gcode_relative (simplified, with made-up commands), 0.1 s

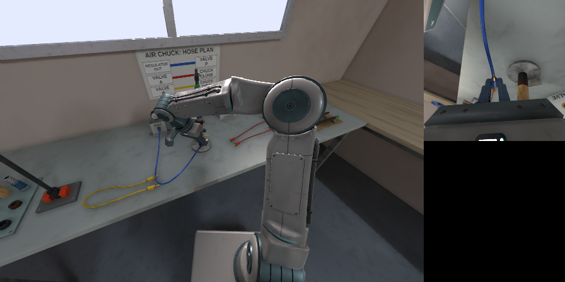R 453 203 111, 20 -46 -86, 56 78 -29, 14. Base. Camera 6 152 540, 73 2 -68, 3 -100 0

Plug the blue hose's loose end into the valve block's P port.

G91 G1 X6.6 Y12.0 Z1.5 A-1.7 B0.6 C3.9 S0.4
